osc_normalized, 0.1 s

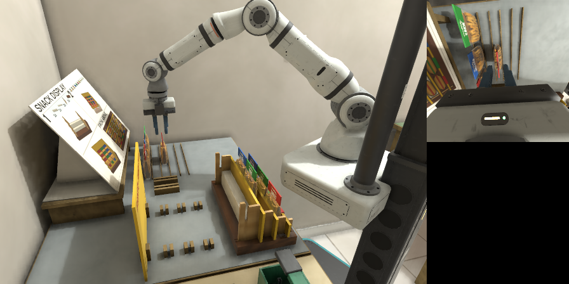R 539 431 131, 0 0 -100, -42 -91 0, 23. Base. Camera -288 836 537, 70 -55 -45, -62 -79 0

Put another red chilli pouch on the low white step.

[-0.002, -0.001, -0.051, 0.000, 0.000, 0.000, 0.58, 0.000, 0.000, 0.000]
